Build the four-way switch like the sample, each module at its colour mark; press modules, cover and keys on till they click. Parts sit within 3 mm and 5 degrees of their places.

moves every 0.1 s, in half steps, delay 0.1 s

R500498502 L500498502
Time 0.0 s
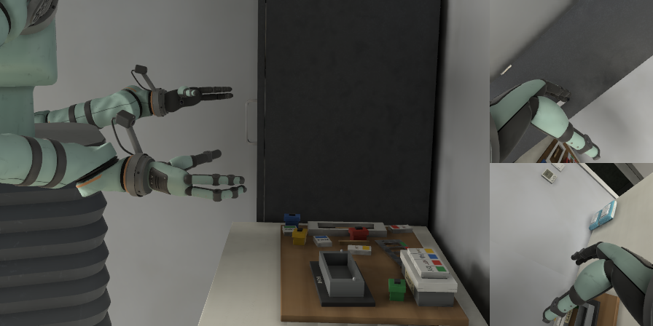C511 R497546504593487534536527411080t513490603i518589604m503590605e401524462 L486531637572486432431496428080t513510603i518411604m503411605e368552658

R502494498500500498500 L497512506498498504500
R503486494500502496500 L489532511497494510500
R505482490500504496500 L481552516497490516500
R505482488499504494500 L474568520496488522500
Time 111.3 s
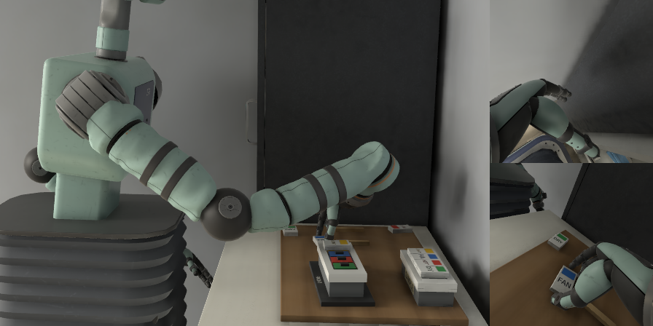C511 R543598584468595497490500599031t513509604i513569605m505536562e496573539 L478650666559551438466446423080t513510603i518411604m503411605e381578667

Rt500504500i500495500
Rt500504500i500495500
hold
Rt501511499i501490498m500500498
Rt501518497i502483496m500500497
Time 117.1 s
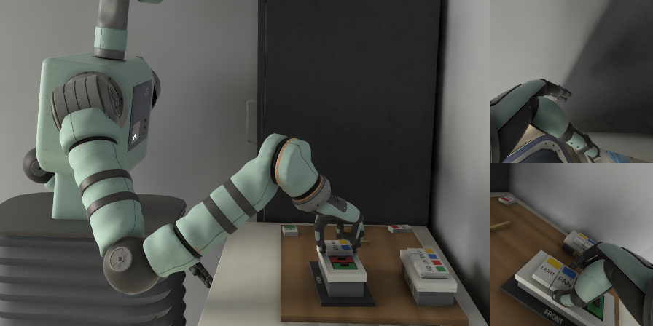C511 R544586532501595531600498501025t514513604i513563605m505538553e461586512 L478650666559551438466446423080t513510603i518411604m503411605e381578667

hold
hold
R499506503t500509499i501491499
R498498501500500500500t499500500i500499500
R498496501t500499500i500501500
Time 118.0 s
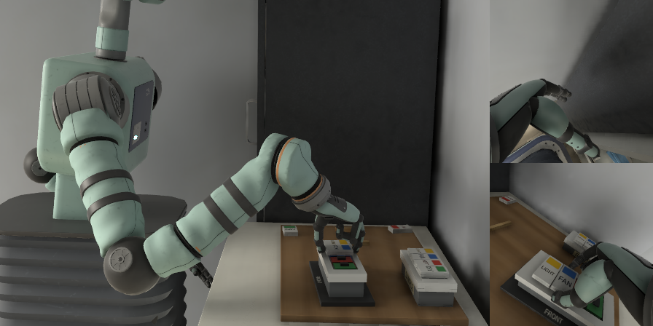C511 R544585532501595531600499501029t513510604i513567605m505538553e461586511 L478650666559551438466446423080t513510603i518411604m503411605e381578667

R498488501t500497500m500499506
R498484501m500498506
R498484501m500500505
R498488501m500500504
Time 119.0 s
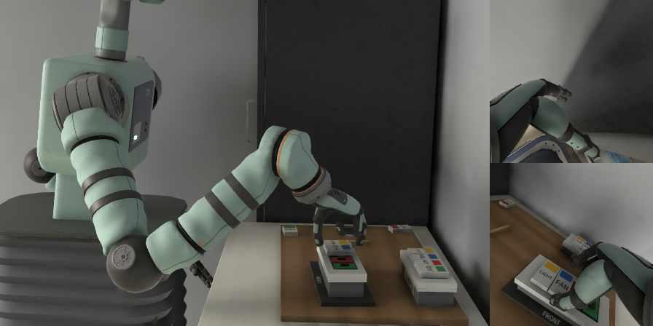C511 R544583532501595531600499501034t513507604i513572605m505536562e462585510 L478650666559551438466446423080t513510603i518411604m503411605e381578667

Rt499511500i499488500
Rt500501500i500498500
Rt500507499i501492499m500500499
Rt500501500i500497500m500500501
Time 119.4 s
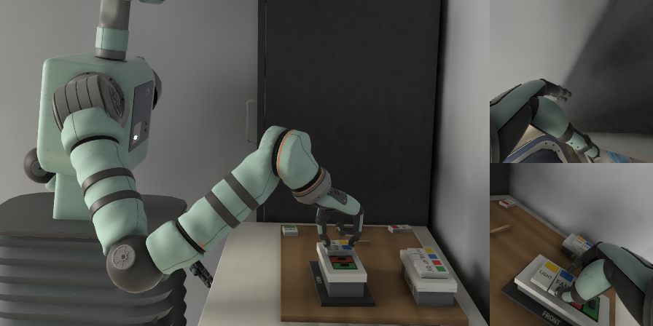C511 R544583532501595531600499501018t513518604i512560605m505536562e462585510 L478650666559551438466446423080t513510603i518411604m503411605e381578667

Rt500503500i500497500
Rt500502500i500497500m500500501
Rt501510498i502489497m500500498
R498494501t500500501i500499500m500501500
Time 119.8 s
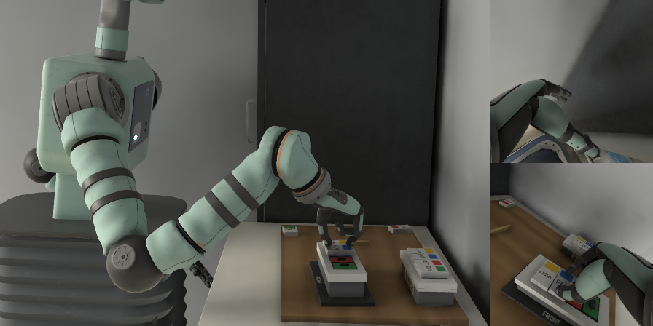C511 R544583532501595531600499501011t513522604i513555605m505536562e462585510 L478650666559551438466446423080t513510603i518411604m503411605e381578667

R498492501t500499501i500504501
R499492503m500500501
R499492503
hold
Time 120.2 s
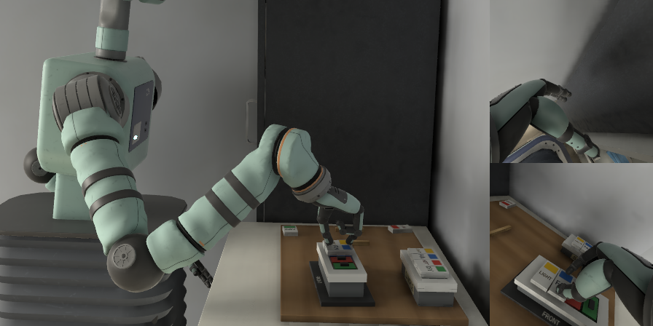C511 R544582532501595531600499501011t513522605i513557606m505537562e462584510 L478650666559551438466446423080t513510603i518411604m503411605e381578667

hold
R500496500
R500494500
hold
hold
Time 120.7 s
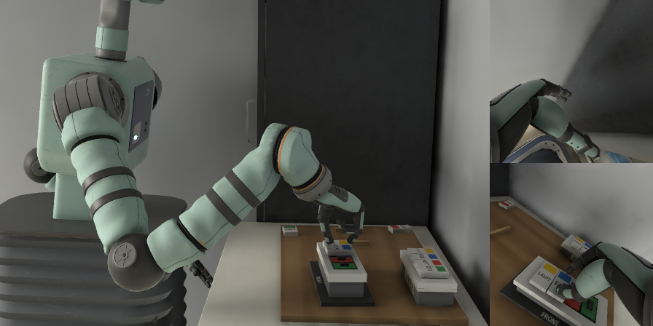C511 R544581532501595531600499501011t513522605i513557606m505536562e463584510 L478650666559551438466446423080t513510603i518411604m503411605e381578667

R499498503
R499500503
hold
R496506502
R496512502
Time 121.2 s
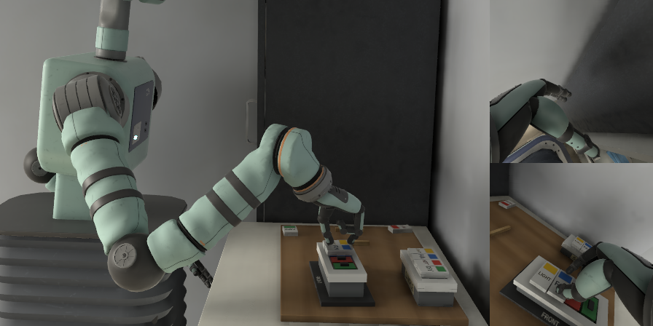C511 R545582532501595531600499501011t513522605i513557606m505536562e462584510 L478650666559551438466446423080t513510603i518411604m503411605e381578667

R498510501
R499512503i499500500
R501514502t499499500
Rt499498500
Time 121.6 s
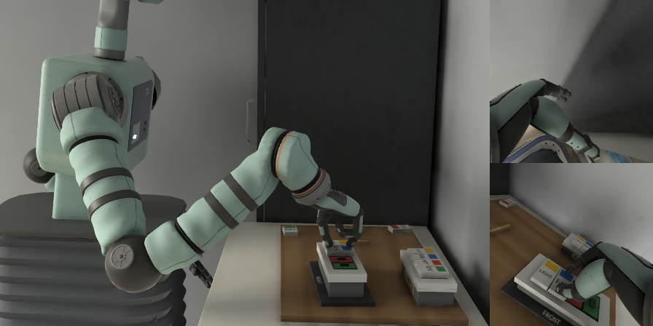C511 R544583532501595531600498501011t513524604i513557606m505536562e462585510 L478650666559551438466446423080t513510603i518411604m503411605e381578667

R501504502
R501494502
R501484502t499497501e506496499
R498474501
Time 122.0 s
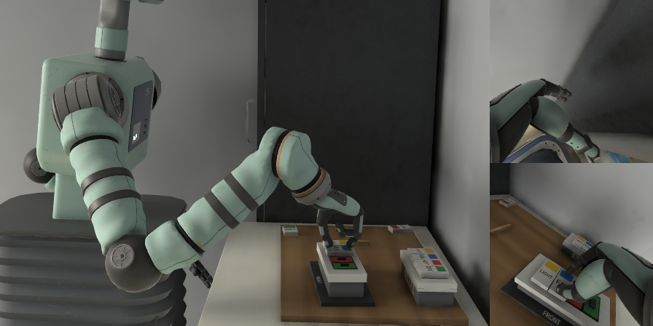C511 R544583532501595531600499501011t513522604i513557606m506536562e462584510 L478650666559551438466446423080t513510603i518411604m503411605e381578667

R497478504t500500501
Rt500501500
hold
hold
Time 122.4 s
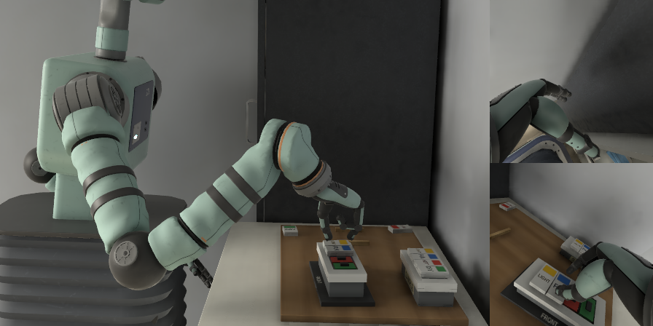C511 R544580532501595531600499501013t512521605i512557606m506536562e463583509 L478650666559551438466446423080t513510603i518411604m503411605e381578667

R502488504t500499500i500501500
R506480512t500493500i500507500
R519482537500498500500t500488500i500512500
R534492563502496499500t500486500i500513500e544498529
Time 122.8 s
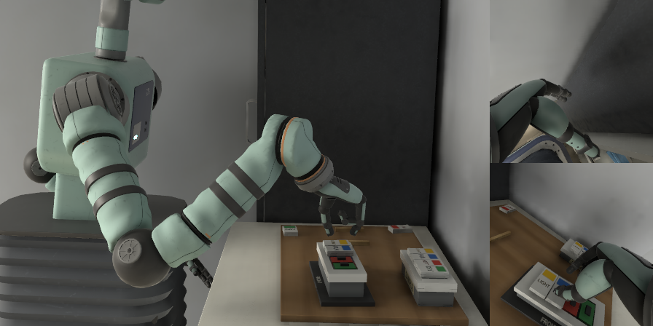C511 R546578534501595531600499501017t512518605i513561606m506536562e465582509 L478650666559551438466446423080t513510603i518411604m503411605e381578667

R544498579502496499500e552504545
R549502587502496499500e555502551
R550502589503494501500e554498553
R549504587e551496557
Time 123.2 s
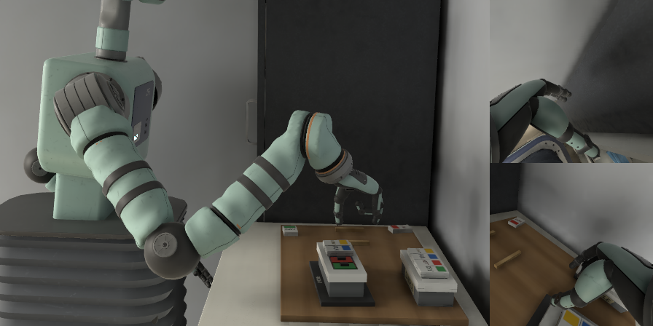C511 R557578554499594533600499505035t512507605i513571606m505536562e479581520 L478650666559551438466446423080t513510603i518411604m503411605e381578667

R549506587502496499500i500501500e548494559
R548506590502494499500e543492559
R550506589502496499500e541488560
R549508587502496499500e540486561
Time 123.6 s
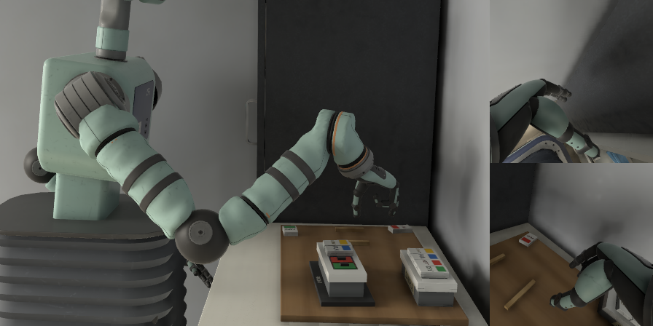C511 R569580573497594534600500509035t512506605i512572606m505536562e489579533 L478650666559551438466446423080t513510603i518411604m503411605e381578667

R549510587504496498500
R550512587504496498500
R550514587502496499500
R547514584502496499500e536462549
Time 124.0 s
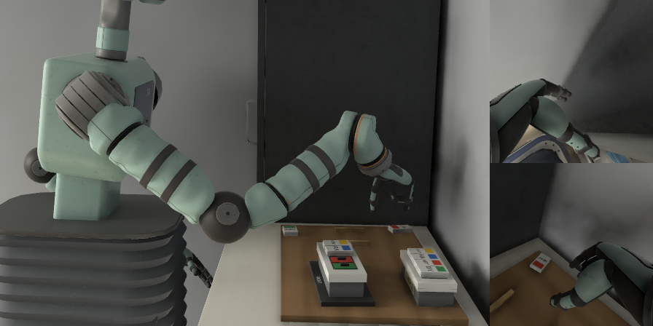C511 R578583590496593535599500512035t512506605i512572606m505536562e495575543 L478650666559551438466446423080t513510603i518411604m503411605e381578667

R538514570502496499500e530462532
R528514551e523466520
R517510529e515478508
R508508512501500497500e506488499
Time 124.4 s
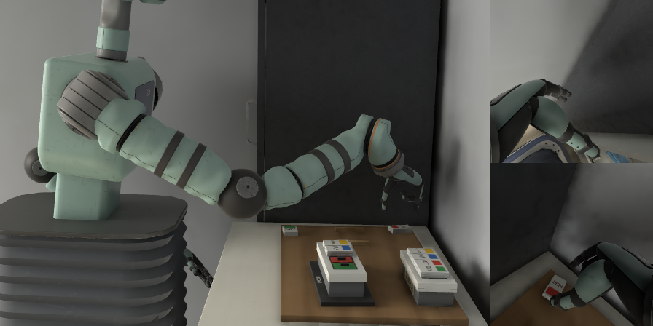C511 R587587604495593536599500514035t512506605i512572606m505536562e503566551 L478650666559551438466446423080t513510603i518411604m503411605e381578667

R502504504
hold
hold
hold
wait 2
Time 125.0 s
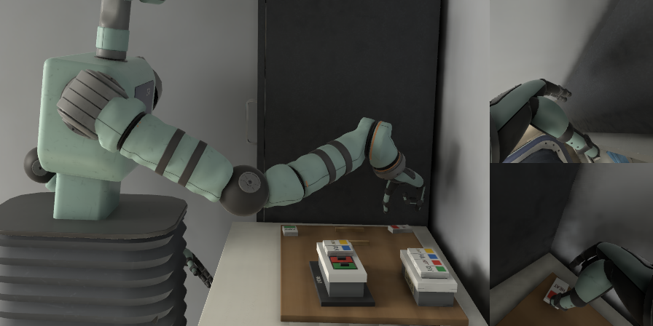C511 R587588605495593536599499514035t512506605i512572606m505536562e503565551 L478650666559551438466446423080t513510603i518411604m503411605e381578667

R498498496
hold
hold
hold
R497504499
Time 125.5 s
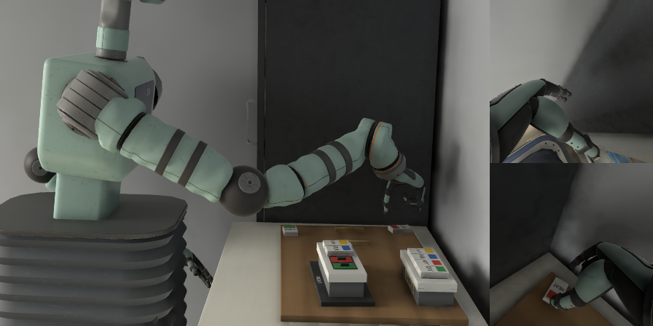C511 R587588604495593536599499514035t512506605i512572606m505536562e503566551 L478650666559551438466446423080t513510603i518411604m503411605e381578667

R496510500
R496512502
R498514501
R498520501500502500500
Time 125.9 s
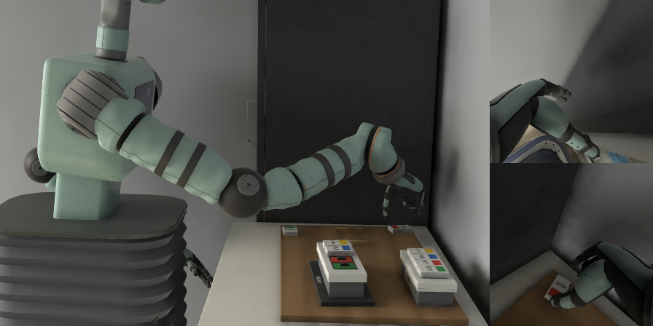C511 R587591605495593536599499514035t512506605i512572606m505536562e502567551 L478650666559551438466446423080t513510603i518411604m503411605e381578667

R496524500
R496522500
R498518501
R498512501
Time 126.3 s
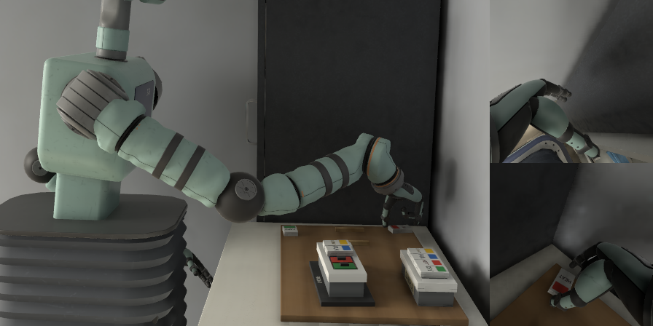C511 R587596605496593536599500513035t512506605i512572606m505536562e501569551 L478650666559551438466446423080t513510603i518411604m503411605e381578667

R497506499
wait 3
Rt500503500i500497500
hold
Ri500496500
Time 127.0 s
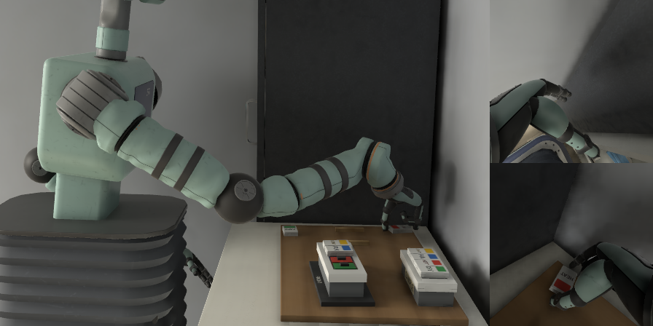C511 R587598605495593536599500513034t513507605i512571606m505536562e501569552 L478650666559551438466446423080t513510603i518411604m503411605e381578667

Ri500496500
Rt499503500i500496500
Ri500495500
Ri500495500
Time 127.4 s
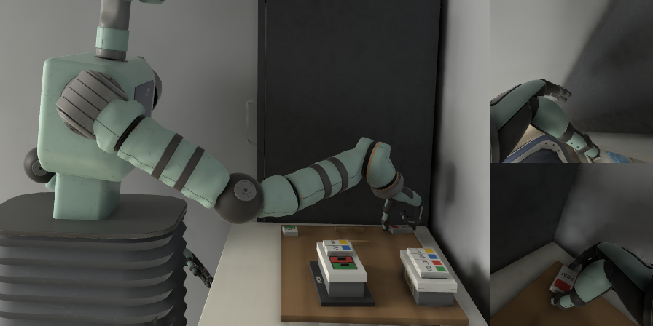C511 R587598605495593536599500513031t513508605i513566606m505536562e501569552 L478650666559551438466446423080t513510603i518411604m503411605e381578667

Rt500503500i500494500
Ri500494500
Ri501495499
Rt500511499i501489497m500500498
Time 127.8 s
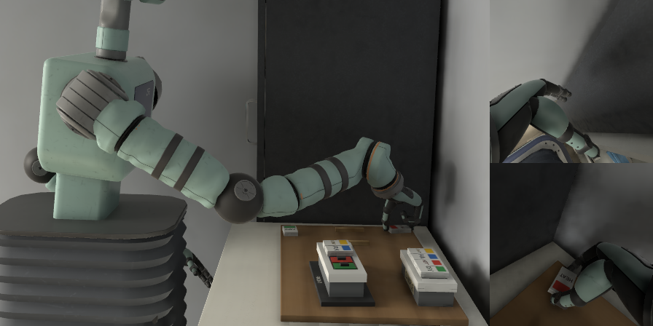C511 R587597605496593536599500513028t513508605i513562606m505536562e501569552 L478650666559551438466446423080t513510603i518411604m503411605e381578667

Rt500518497i502482495m500500497
Rt501520497
Rt501522496i503481495m500500497
Rt500515498i502487497m500500497
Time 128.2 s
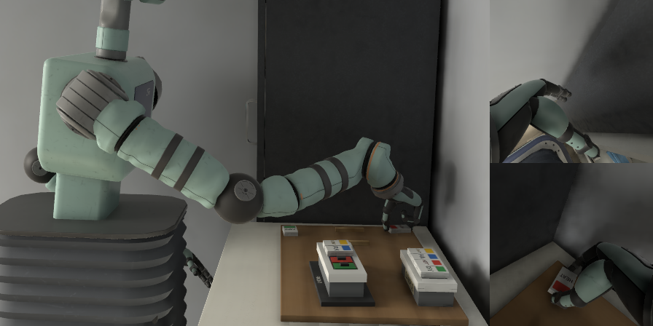C511 R587598605496593536599500513026t513509605i512560605m506536559e501569552 L478650666559551438466446423080t513510603i518411604m503411605e381578667

Rt500509499i501491499
Rm500500497
R498490501
R498476501m500500497
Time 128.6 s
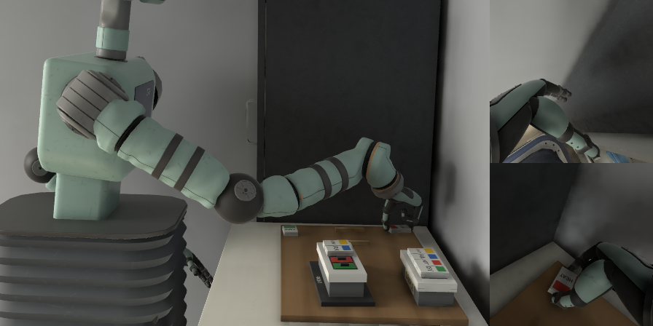C511 R587597605496593536599500513027t513509604i512561606m506536555e501569552 L478650666559551438466446423080t513510603i518411604m503411605e381578667

R486470489500512500500
R458474470500534500500
R437480456500550500500t500511499i501489497m500501499
R429486448500558500500t500513499i502487497
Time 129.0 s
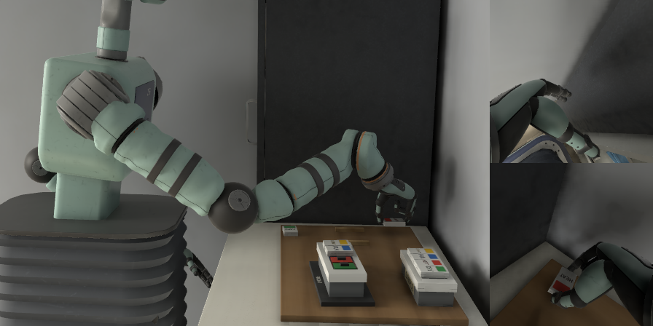C511 R580592599504593536600499491027t513509604i512561606m506537553e495576547 L478650666559551438466446423080t513510603i518411604m503411605e381578667

R426492448500562500500t500515498i502486496
R426494448500562500500t500517498i502484496e448550499
R428496447498562501500t501519497i502483495e455540500
R427496445498562501500t502521497i503481495e461534502
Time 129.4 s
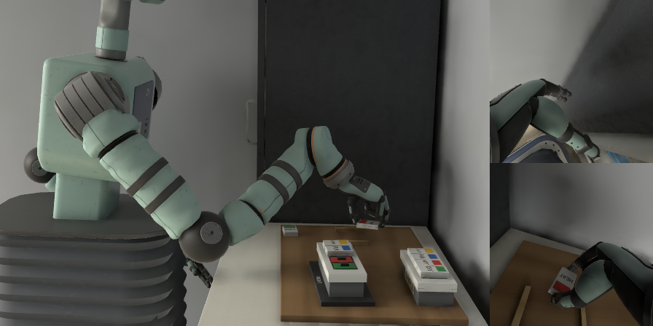C511 R564591587520593531585499448027t512509604i512560605m506537553e484587546 L478650666559551438466446423080t513510603i518411604m503411605e381578667

R426498448498562501500e461530511
R427500449498562501500e455536539
R430500450498562501500e447538563
R431504452498560501500
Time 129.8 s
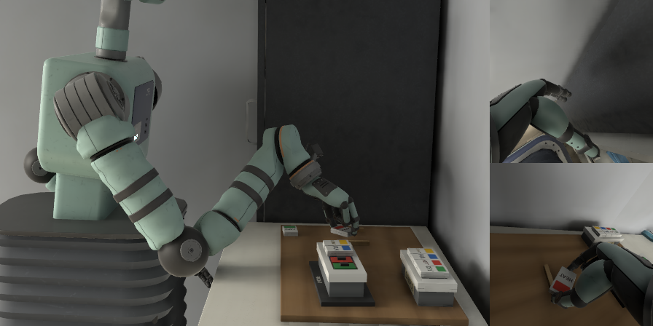C511 R550591575532593519553499415027t513510604i514560605m506537553e474595552 L478650666559551438466446423080t513510603i518411604m503411605e381578667

R439508459496552502500
R454512467497540504500
R472514480499526503500e480508517
R487514491
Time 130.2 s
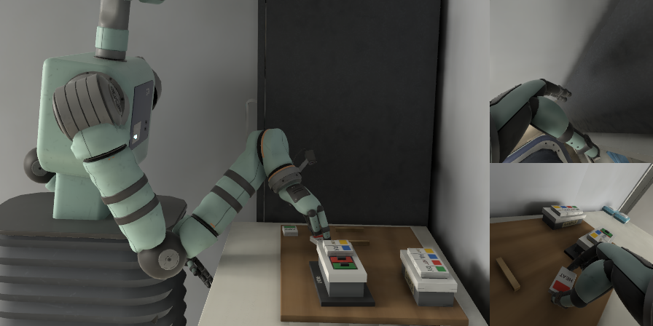C511 R540593568535593509527499404027t513510604i514560605m506537553e466599561 L478650666559551438466446423080t513510603i518411604m503411605e381578667

R496510497t502518498i501484496
Rt502511499i500489498m500501499
Rt501509499i500491498
hold
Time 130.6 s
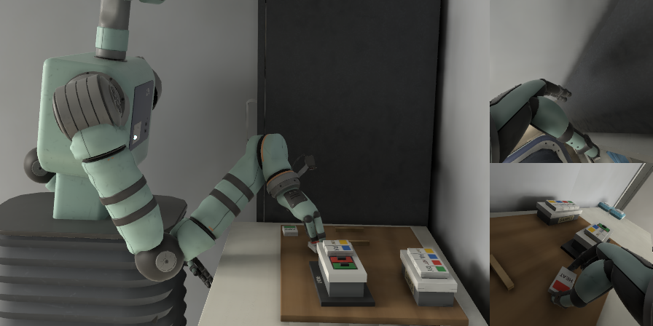C511 R539595567535593507524498403027t514509605i513561606m506538552e465599560 L478650666559551438466446423080t513510603i518411604m503411605e381578667

hold
R499502498496500500500
R499508498493500499500
R499508498e493504499
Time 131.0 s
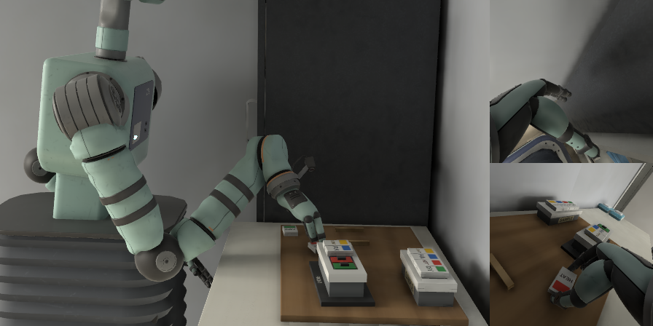C511 R539596567535594505524496403028t514509604i512561605m506538552e465599560 L478650666559551438466446423080t513510603i518411604m503411605e381578667

R497506499e492504506
R497504499
R500504500498500501500t499511499i501490498
Rt499513499i502488497
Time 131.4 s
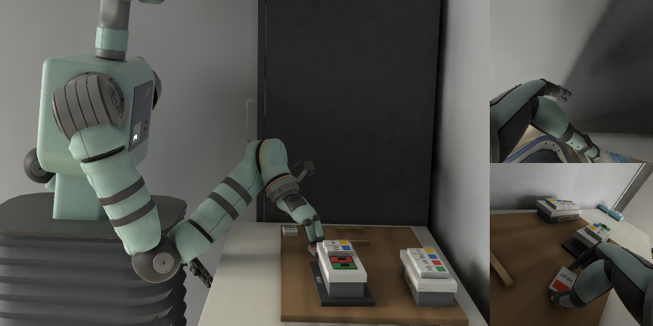C511 R539597567535593504524495403028t515509604i512561605m506538552e463600560 L478650666559551438466446423080t513510603i518411604m503411605e381578667

Rt498514499i502486497
Rt498516498i502484496
Rt498518498i502482496
Rt499514499i502486497
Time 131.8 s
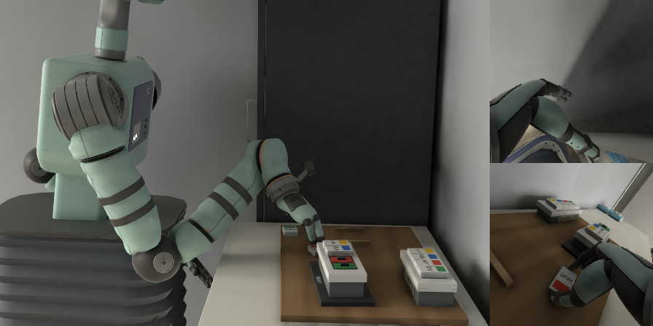C511 R539597567535594504524495403027t515509604i512560605m506538552e464600560 L478650666559551438466446423080t513510603i518411604m503411605e381578667

R499500498t500505500i501495499
R499498498500500500500t500499500i500501500
Rt500498500i500501500
R498498501t500498500i500502500
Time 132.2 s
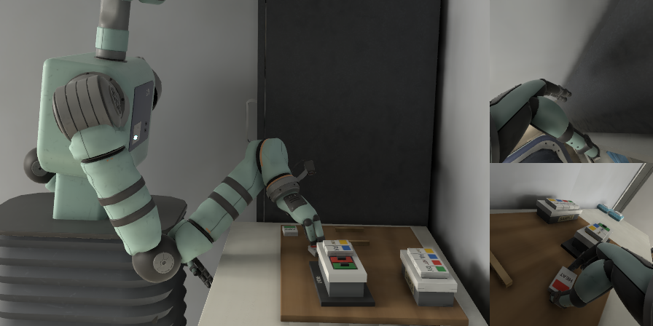C511 R539597567535594505524496403029t515508604i512562605m506538552e463600560 L478650666559551438466446423080t513510603i518411604m503411605e381578667

R498496501t500497500i500502500
R498492501t499494500i500507500m500499502
R497484499t498495500i500509500m500499505
R497474499t498499500i500507500m500498506e510494506
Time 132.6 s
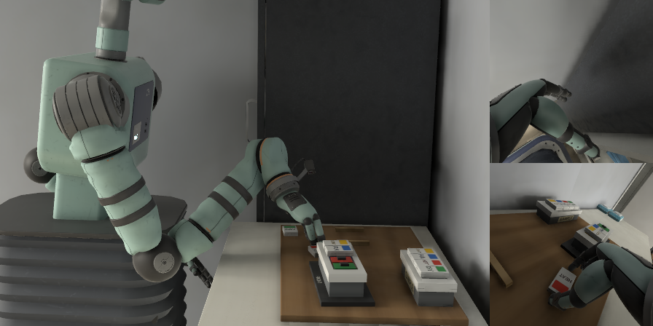C511 R539597567535594504524495403035t515504604i512567606m506538553e463600561 L478650666559551438466446423080t513510603i518411604m503411605e381578667

R500466500t498502500m500499506e517492507
R500464500t499503500m500500505e519490511
R498476501m500500504
hold
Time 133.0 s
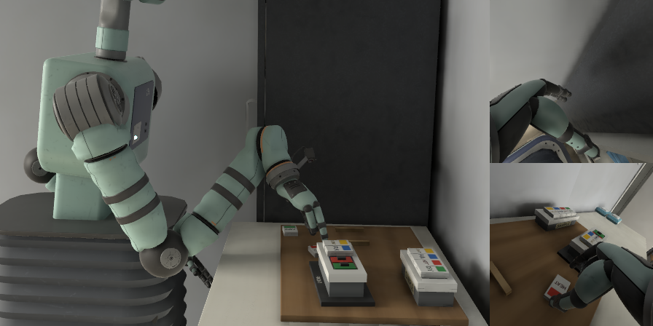C511 R539590567535594504524495403036t513506604i512572606m506537561e467598563 L478650666559551438466446423080t513510603i518411604m503411605e381578667

Rt500501500
hold
R499496498500498500500t500497500i501504500
R499492498499488503500t500493500i501507500
R499488498498476505500i500506500
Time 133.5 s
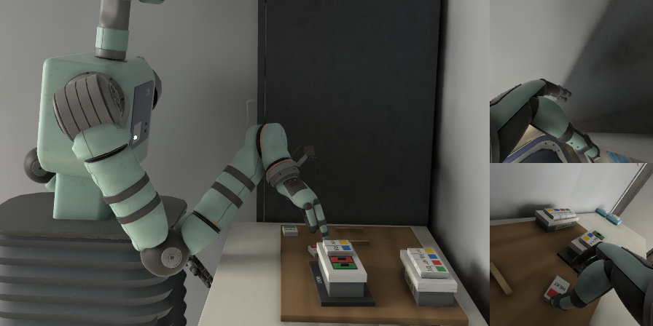C511 R539590567535594505526495404037t513505604i513574606m506536562e467598563 L478650666559551438466446423080t513510603i518411604m503411605e381578667

R499488498497464508500t500496500
R502490499497454508500
R502492499496448509500
R499492498494444510500
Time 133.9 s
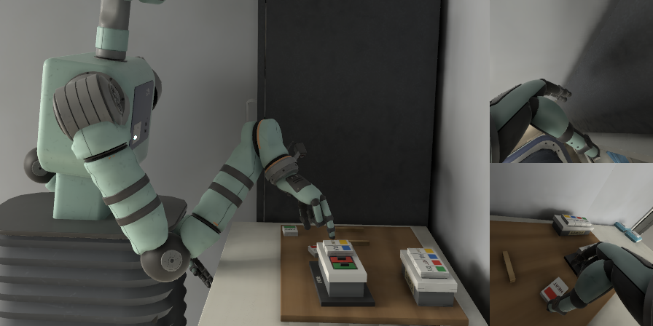C511 R539588567525596512558495418045t513499604i512579606m506536562e468598553 L478650666559551438466446423080t513510603i518411604m503411605e381578667

R500494500492444511500e510488428
R502494499491444509500
R502494499490442507500
R501494502490442507500
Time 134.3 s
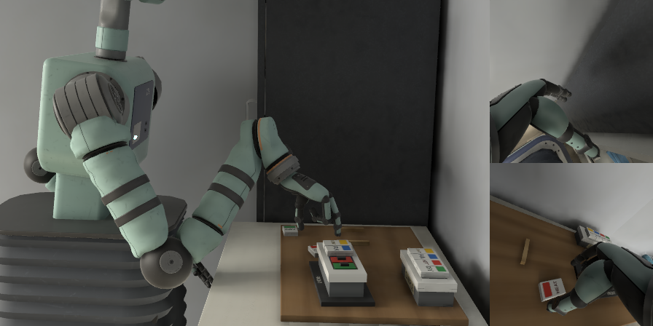C511 R539587567514598513584496446045t513499605i512579606m506536562e470595541 L478650666559551438466446423080t513510603i518411604m503411605e381578667

R499496503490444507500
R499496503491444505500
R501496502490442503500
R501496502487442502500
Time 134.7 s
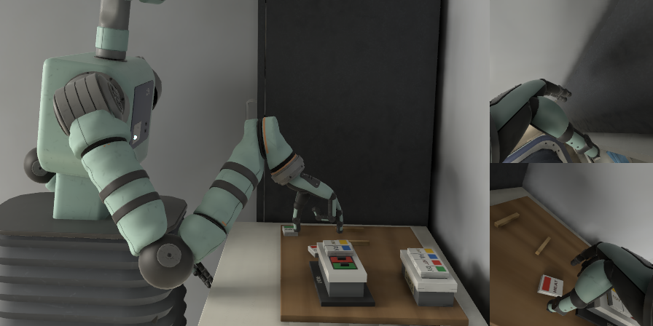C511 R539587567504600508600497493045t513499605i512579606m506536562e472588524 L478650666559551438466446423080t513510603i518411604m503411605e381578667

R498496501488444499500
R498496501488444499500
R499496503487444497500
R499496503488442495500
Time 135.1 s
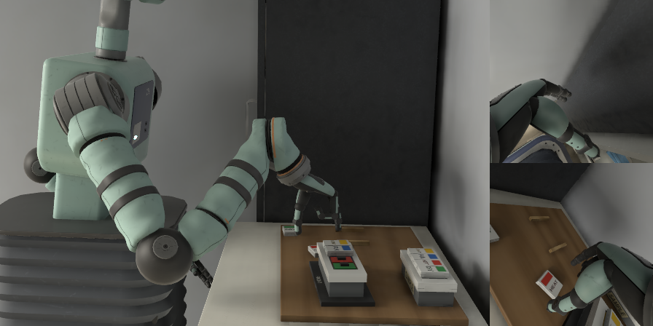C511 R539587567502600500595498530045t513499605i512579606m506536562e472584518 L478650666559551438466446423080t513510603i518411604m503411605e381578667

R499496503490442494500e498492487
R498498501490442494500
R496498502489444492500
R496498502491444491500e504494494
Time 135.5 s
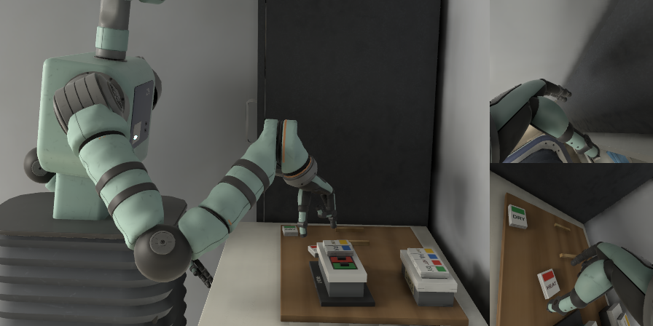C511 R539587568508599494573498568045t513499605i512579606m506536562e472582514 L478650666559551438466446423080t513510603i518411604m503411605e381578667

R496498502491442491500
R496498502492442488500
R497498499494444488500e505496502
R496498500495444489500
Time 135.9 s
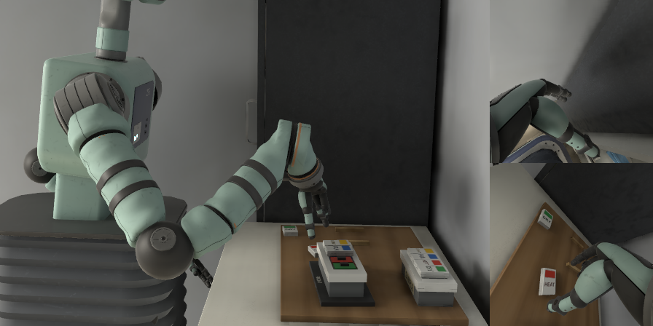C511 R539587568519598494537499593045t513499605i512579606m506536562e473580512 L478650666559551438466446423080t513510603i518411604m503411605e381578667

R496498502496442488500
R498498501498444487500e511496504
R497498499499454489500
R496498500500466491500
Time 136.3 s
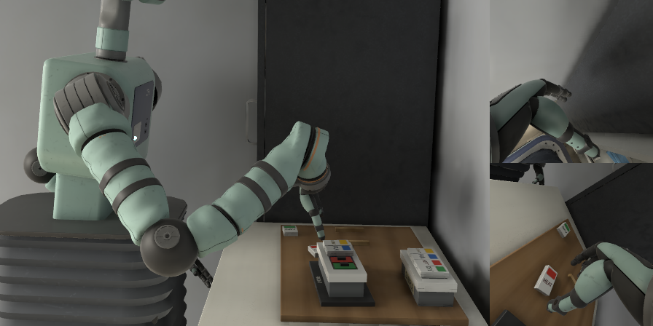C511 R539588568529596502496499600045t513499605i512579606m506536562e475579513 L478650666559551438466446423080t513510603i518411604m503411605e381578667

R498498501500478496500
R498496501499488498500
R498496501499494498500
hold
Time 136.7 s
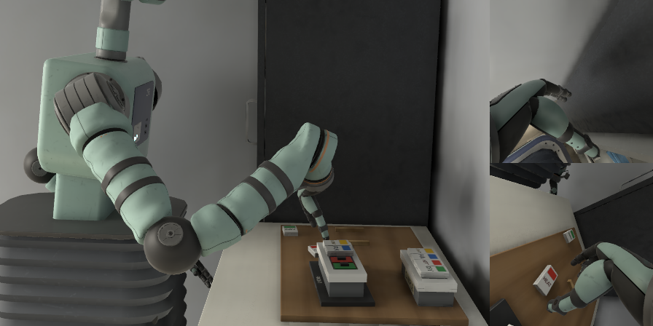C511 R539588568531595507481499598045t513499605i512579606m506536562e476578513 L478650666559551438466446423080t513510603i518411604m503411605e381578667

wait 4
R497496504
hold
hold
hold
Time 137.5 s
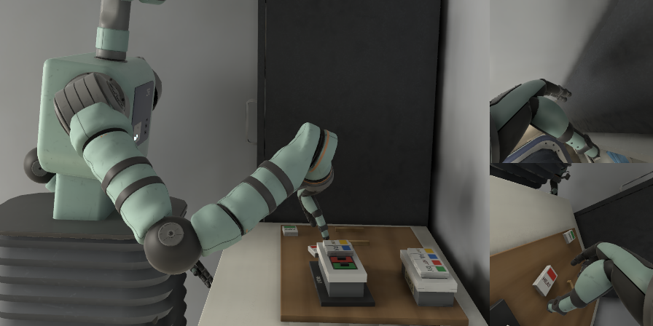C511 R539588568531595507481499598045t513499605i512579606m506536562e476578513 L478650666559551438466446423080t513510603i518411604m503411605e381578667

R498510501t500505500i500496500
R498524501500498500500
R496528502500496500500i500496500
R496528502t500504500i500496500
